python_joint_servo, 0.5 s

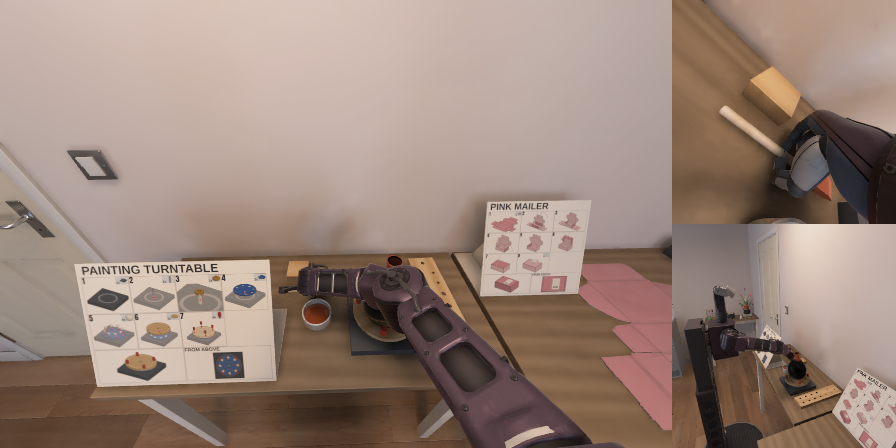R joints 71 -3 -117 51 46 -47 88, 601 57 -2, 0 0 -100, 100 -4 0, 2, tips 15 27 91, 16 46 92, 5 38 52, -9 36 47, -18 35 42. Torso joints 731. Base. Camera 137 -3 644, 78 -2 -62, -3 -100 0
arm.servo_j([1.247, -0.044, -2.040, 0.883, 0.803, -0.828, 1.534])
arm.gripper.move(0.002)
arm.move_thumb(0.015, 0.027, 0.091)
arm.move_index(0.016, 0.046, 0.092)
arm.move_middle(0.005, 0.038, 0.052)
arm.move_ring(-0.009, 0.036, 0.047)
arm.move_little(-0.018, 0.035, 0.042)
torso.move(0.731)
base.move(0.000, 0.000, 0.000)

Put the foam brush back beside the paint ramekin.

arm.servo_j([1.246, -0.045, -2.041, 0.881, 0.803, -0.827, 1.533])
arm.gripper.move(0.025)
arm.move_thumb(0.013, 0.012, 0.090)
arm.move_index(0.013, 0.065, 0.091)
arm.move_middle(0.005, 0.037, 0.058)
arm.move_ring(-0.009, 0.035, 0.050)
arm.move_little(-0.018, 0.033, 0.047)
